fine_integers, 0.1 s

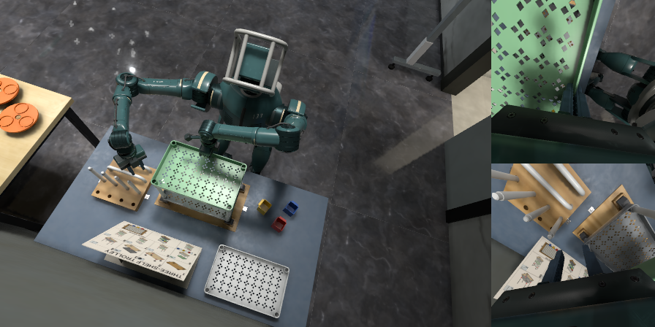R 467 -367 902, 14 8 -99, -82 56 -7, 36. L 297 -96 923, 0 0 -100, -100 1 0, 4. Base. Camera 763 111 1949, -42 -3 -91, -30 95 10
46733,-36655,90182,-13996,26300,38,3585,29708,-9573,92264,22112,-22242,22,352,0,0,0

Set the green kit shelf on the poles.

46721,-36652,90193,-13996,26299,36,3586,29694,-9574,91864,22173,-22304,159,52,-2,0,0
